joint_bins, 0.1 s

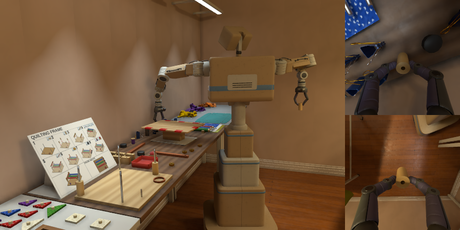R joints 109 65 -125 71 -76 13 28, 363 -572 184, 0 0 -100, 39 92 0, 22, tips 0 -20 145, 0 19 147. L joints 83 64 -124 60 -52 16 50, 332 604 53, 0 0 -100, -74 67 0, 23, tips 0 21 145, 0 -19 146. Torso joints 586. Base. Camera -1995 363 548, 98 5 -18, 5 -100 -3

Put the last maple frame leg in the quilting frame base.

128 128 128 128 128 128 128 16 128 128 128 128 128 128 128 128 128 128 128 128 128 44 128 131 129 128 124 129 128 128 128 128
